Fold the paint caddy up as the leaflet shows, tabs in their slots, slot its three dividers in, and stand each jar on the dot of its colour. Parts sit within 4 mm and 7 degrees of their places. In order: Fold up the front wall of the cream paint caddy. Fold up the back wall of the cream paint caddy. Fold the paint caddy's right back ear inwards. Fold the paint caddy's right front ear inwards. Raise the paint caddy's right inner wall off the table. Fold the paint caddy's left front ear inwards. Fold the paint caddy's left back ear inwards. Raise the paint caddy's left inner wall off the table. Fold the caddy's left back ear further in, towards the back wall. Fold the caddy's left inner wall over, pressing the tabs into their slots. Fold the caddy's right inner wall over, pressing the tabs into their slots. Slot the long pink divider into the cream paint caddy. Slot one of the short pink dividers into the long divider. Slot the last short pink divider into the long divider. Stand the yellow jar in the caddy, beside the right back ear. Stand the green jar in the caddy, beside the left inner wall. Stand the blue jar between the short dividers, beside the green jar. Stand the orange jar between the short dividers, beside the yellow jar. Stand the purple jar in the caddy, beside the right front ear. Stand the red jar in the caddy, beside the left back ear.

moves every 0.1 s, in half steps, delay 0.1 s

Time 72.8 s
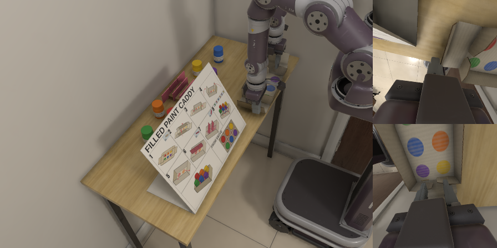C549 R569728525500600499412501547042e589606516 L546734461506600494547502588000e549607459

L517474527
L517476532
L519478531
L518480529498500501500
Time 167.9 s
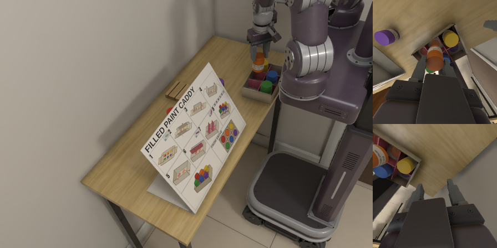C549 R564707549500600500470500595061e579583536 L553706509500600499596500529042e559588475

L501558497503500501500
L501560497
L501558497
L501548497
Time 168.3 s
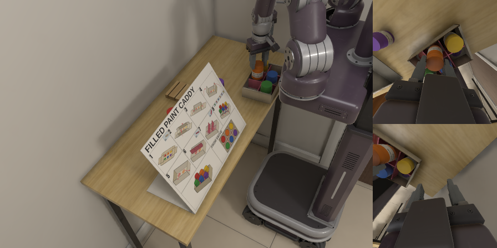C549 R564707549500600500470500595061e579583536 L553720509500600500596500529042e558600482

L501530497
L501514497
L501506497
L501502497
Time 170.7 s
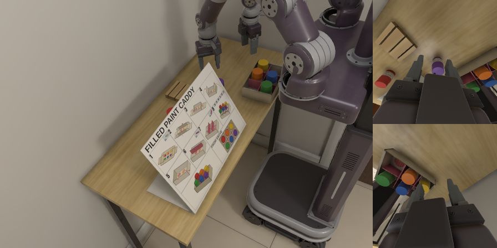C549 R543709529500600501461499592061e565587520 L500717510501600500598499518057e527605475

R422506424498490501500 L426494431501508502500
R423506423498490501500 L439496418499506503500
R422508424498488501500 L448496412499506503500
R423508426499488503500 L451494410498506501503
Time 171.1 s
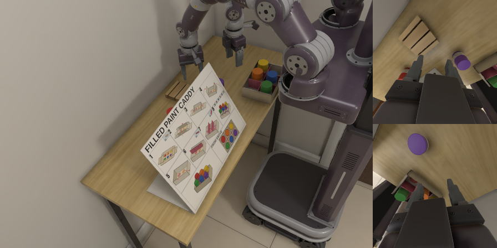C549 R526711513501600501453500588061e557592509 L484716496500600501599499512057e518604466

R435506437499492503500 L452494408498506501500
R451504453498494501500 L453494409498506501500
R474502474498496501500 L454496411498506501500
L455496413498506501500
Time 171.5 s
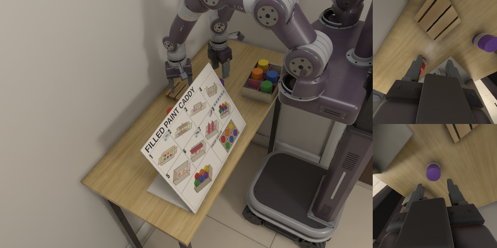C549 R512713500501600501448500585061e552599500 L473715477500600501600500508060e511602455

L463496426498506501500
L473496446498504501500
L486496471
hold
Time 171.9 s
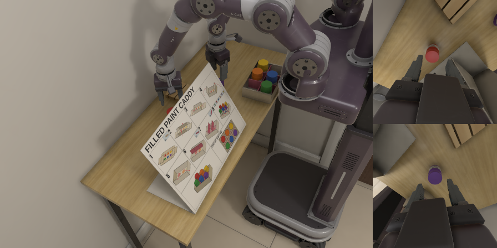C549 R511713499500600501447500585061e551599499 L464714460500600501600499504060e506603445

L502498499
hold
hold
hold
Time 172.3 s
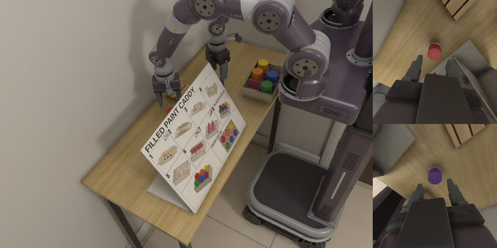C549 R511713499500600500447500585061e551599499 L464714460500600500600500504060e506603444

hold
hold
hold
R505498504 L505496504
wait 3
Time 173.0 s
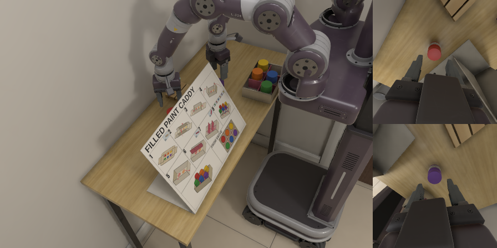C549 R511713499500600500447500585061e551599500 L464714460500600500600500504060e507602445

R501516502
R501532502
R501542502
R500546500
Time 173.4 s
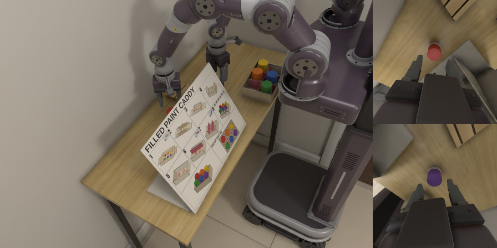C549 R511719499500600500447500585061e549604500 L464714460500600500600500504060e507602445

R503542501
R503532501 L503498501
R503518501
hold
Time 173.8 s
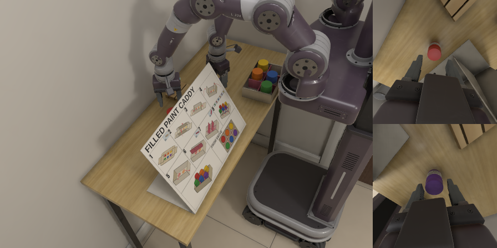C549 R510726499500600500447500585061e547609500 L464714460500600500600500504060e507602445

hold
R503496501498500501460
R503498501498500501460
R503498501500500500460
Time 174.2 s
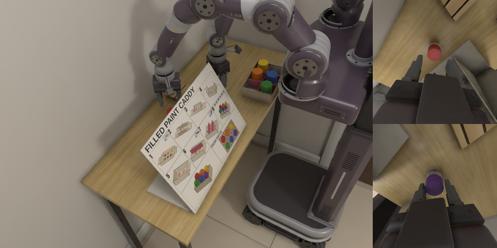C549 R510726499500600500447500585043e547610500 L464714460500600500600500504060e507602445

R503498501500500500490
R502494499500500500490
R502472499500500500490
R503444501
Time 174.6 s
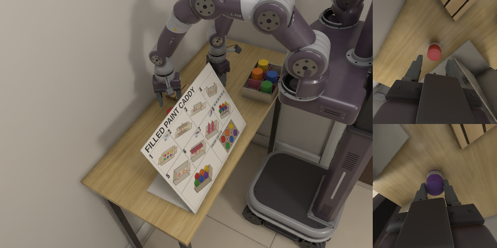C549 R511725499500600500447500585043e547609500 L464714460500600500600500504060e506602445

R511418503
R523406507
R552424515
R580454523
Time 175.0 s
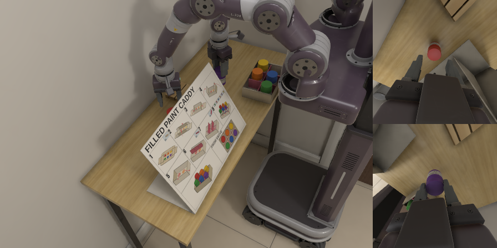C549 R514709500499600500447500585043e553597500 L464714460500600500600500504060e507602445

R597478527
R602490528
R605496529
R605498529
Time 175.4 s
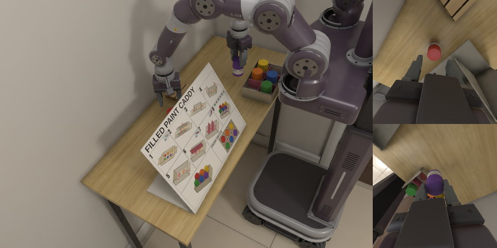C549 R534705506499600500447500585043e563585504 L464714460500600500600500504060e506602445

R605498529
R605498529
R605498529
R602498528
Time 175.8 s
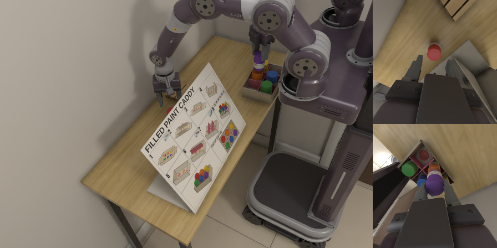C549 R556705512499600500447500585043e571580508 L464714460500600500600500504060e506602445

R586498521
R566498515
R536498508
hold
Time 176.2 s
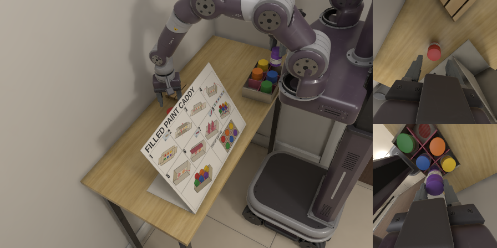C549 R573705516500600500447500585043e579579514 L464714460500600500600500504060e506603445

R500496500500500500500
hold
hold
hold
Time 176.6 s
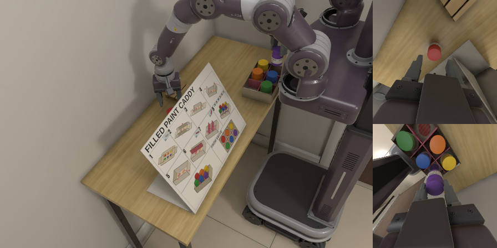C549 R573705516500600500447500585043e581579514 L464714460500600500600500504060e506603445

hold
R506522501
R507546500
R506558501
R504562500
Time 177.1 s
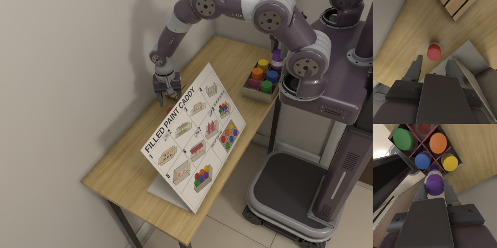C549 R573710517500600500447500585043e577584515 L464714460500600500600500504060e506603445

R504558500
R502548499 L502500499
R502530499 L502514499
R502514499 L501530497498502501500
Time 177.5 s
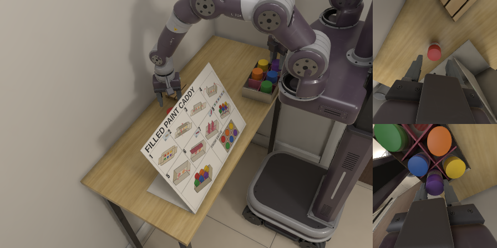C549 R574723517500600500447500585043e568597518 L464714460500600500600500504060e506603445

R502504499 L501542497
R502502499 L502546499
R503502501 L500542500
R503504501 L502534499
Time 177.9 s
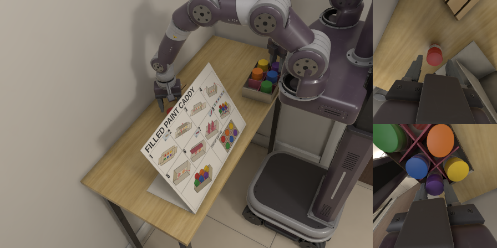C549 R574726517500600500447500585043e567599519 L464723460500600500600500503060e504609446

Re621502460 L502516499
Re623500459 L502504499
Re623498459
R502498499500500500510 L503498501500500500460
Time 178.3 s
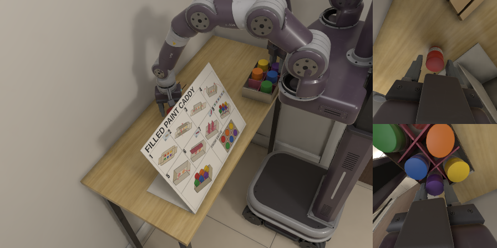C549 R574726517500600500447500585043e567600519 L464728460500600500600500503060e502613446

R502498499500500500508e623500459 L503498501500500500460
L502498499500500500460
Re624500460 L502498499500500500490
R503494501 L502494499500500500490
R501472502 L503472501500500500490
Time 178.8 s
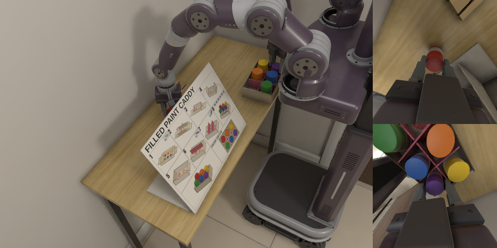C549 R574726517500600500447500585051e567600519 L464728460500600500600500503042e502613446

R495450508500500500505 L503444501
R481442533 L503416501
R468446558500500500504 L506404501
R463458566e521464534 L516422514500496500500e516466495
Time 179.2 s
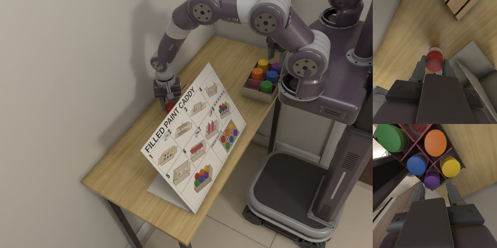C549 R571716521500600500447500585060e574588521 L464715460500600500600500503042e507601445

R466470559e506484517 L523448526500492500500e527462509
R467476553 L529458531500490500500
R474478545 L535466533500490500500
R480482536 L541478536502490499500
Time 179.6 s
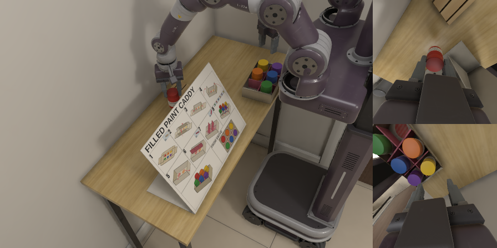C549 R564710533500600500447500585060e576585526 L468704464499600500600501508042e512595446

R486486530501500502503 L543484539502488499500
R487488525 L547486541500488500500
L565488547500488500500
L584492547502488499500
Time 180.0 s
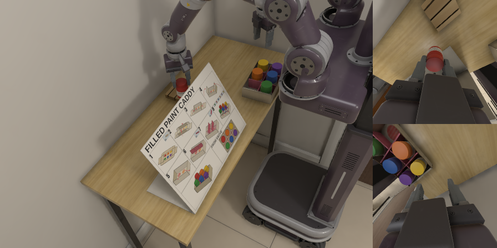C549 R560707540500600500447500585063e578583528 L478700474499600500598501517042e520589452

R503498501 L595500539501490497500
L599504530501494497500
L601508526500496500500
L600510525
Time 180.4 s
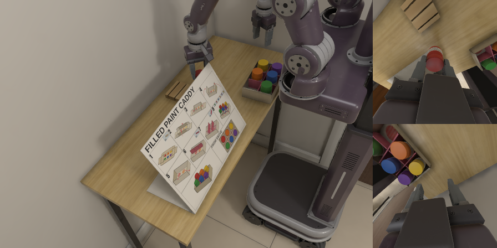C549 R560707540500600500447500585063e578583529 L496701482499600500597501523042e528586456

L600510525501498497500
L602510524501496497500
L602510524
L600510525501498497500
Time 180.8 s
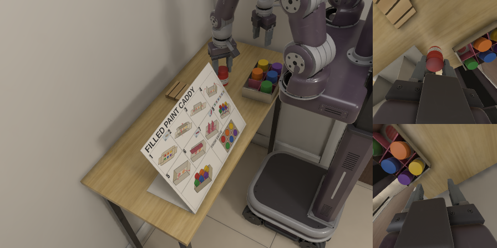C549 R560707540500600500447500585063e578583529 L520703489499600499596501526042e542584462

L602510524501496497500
L594510522
L577508518502498499500
L557504512
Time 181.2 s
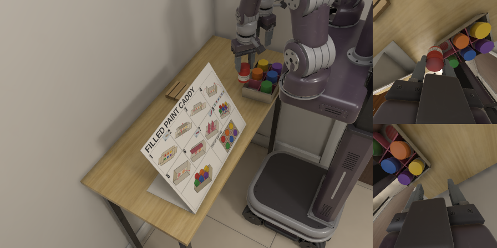C549 R560707540500600500447500585063e578583529 L539705493499600500596501528042e551584466

L529500505
hold
hold
hold
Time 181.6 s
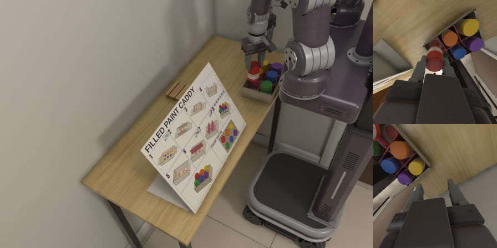C549 R560707540500600500447500585063e578583529 L546706495500600500596500529042e555585468

L502498499
hold
hold
hold
hold
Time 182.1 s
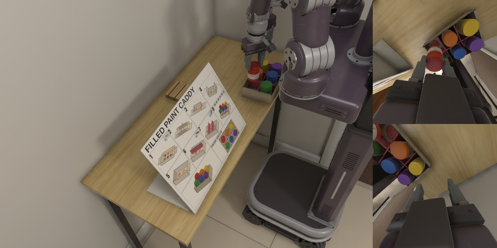C549 R560707540500600500447500585063e578583529 L546706495500600500596500529042e555585468

R501498497 L501498497
R501500494 L500498496
hold
R500498496 L501498497
hold
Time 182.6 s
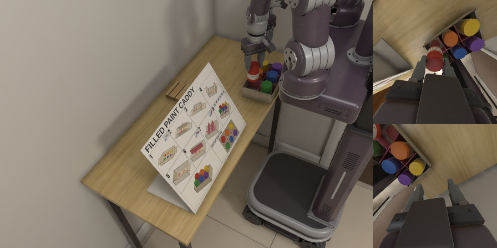C549 R560707540500600500447500585063e577583528 L546706495500600500596500529042e555585468

hold
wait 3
L502520499
L500544500499498498500
L500558500
